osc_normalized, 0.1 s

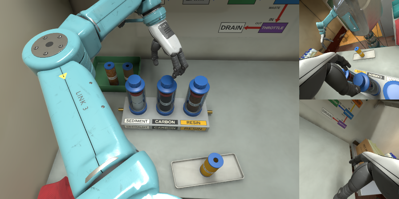R 460 -105 258, 0 0 -100, 100 0 0, 96, tips 15 -12 123, 21 106 124, 4 106 125. L 429 434 276, 0 1 -100, 17 99 1, 62, tips 15 -9 124, 21 -85 125, 4 -85 125. Base. Camera 71 256 671, 48 32 -82, 53 -85 -2

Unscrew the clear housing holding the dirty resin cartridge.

[0.000, 0.000, 0.000, 0.000, 0.000, 0.000, -1.00, 0.000, 0.000, 0.000, 0.000, 0.000, 0.000, 0.000, 0.000, 0.000, 0.063, -0.109, -0.020, -0.001, 0.001, 0.112, -0.29, 0.000, 0.000, 0.000, 0.000, 0.000, 0.000, 0.000, 0.000, 0.000, 0.000, 0.000, 0.000]
